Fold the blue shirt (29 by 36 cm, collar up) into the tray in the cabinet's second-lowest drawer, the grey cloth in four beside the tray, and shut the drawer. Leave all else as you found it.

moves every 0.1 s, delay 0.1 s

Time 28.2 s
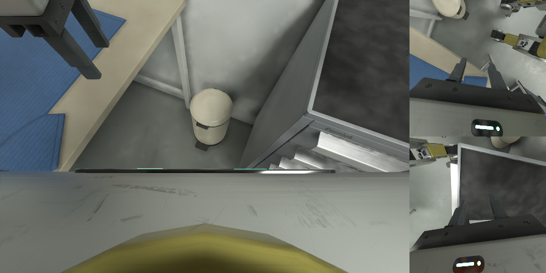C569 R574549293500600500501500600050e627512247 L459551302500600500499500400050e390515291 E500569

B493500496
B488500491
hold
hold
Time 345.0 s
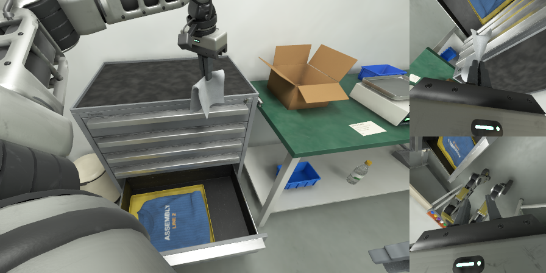C542 R581600272442581504579558480035e617534201 L502556377509598519425495566004e433513335 E540542

L518511489503515501500
L518511489503515501500
L518512489502515502500
L518512489502515502500
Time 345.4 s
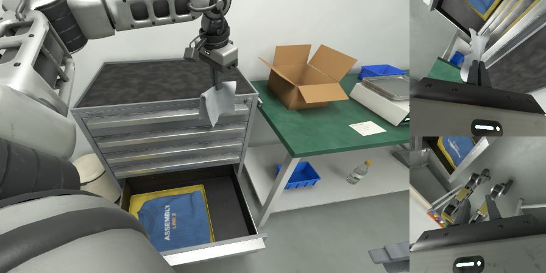C542 R581600272442581504579558480035e617534201 L510561372511597521442489581004e436514336 E540542

L517513489503515501500
L516514489503514501500
L514519491503512502500
L512524493504510502500
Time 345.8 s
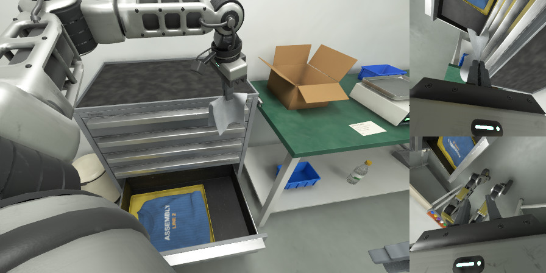C542 R581600272442581504579558480035e617534201 L518567367513597522461485591004e440515338 E540542

L509530495505509502500
L507534497505507502500e509506503
L506534498505506502500
L506530498504505502500
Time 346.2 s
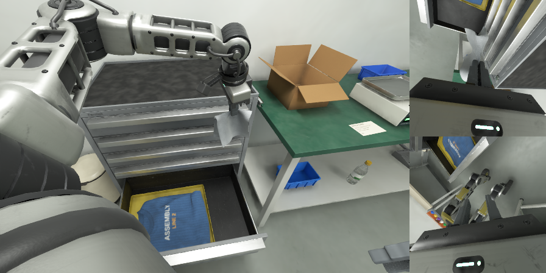C542 R581600272442581504579558480035e617534201 L522580365513595527475477594004e444518339 E540542

L505526498503505502500
L504522499503504502500
L503518499503503501500
L502514499502502501500
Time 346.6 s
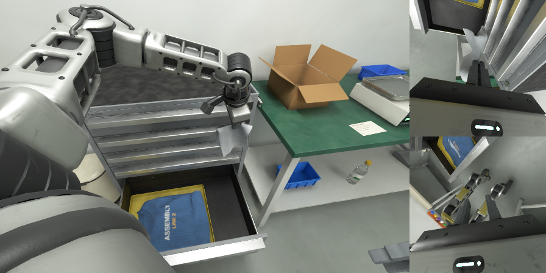C542 R581600272442581504579558480035e617534201 L524591364512594530482472594004e448521340 E540542

L501508499501502500500
hold
hold
hold
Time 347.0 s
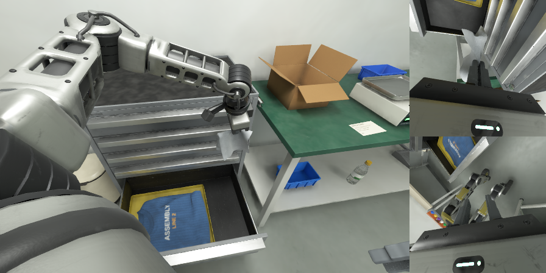C542 R581600272442581504579558480035e616534201 L525596363513594533485469594004e449523341 E540542

hold
hold
R500502500 L500501500
R500505500e500504501 L500505500e501503500
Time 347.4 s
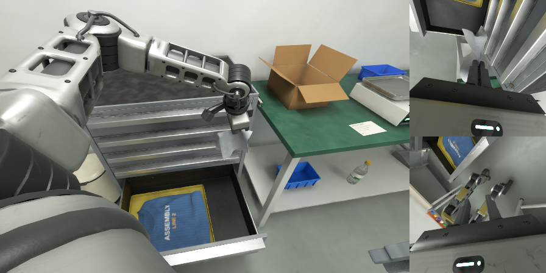C542 R581600272442581504579558480035e617534201 L525595363513594532485469594004e449523341 E540542

R500509500e500508501 L500510500e501508500
R500513500e500513500 L500513500e501513500
R500516500e500516500 L500516500e501516500
R500520500e500519501 L500519500e501519500
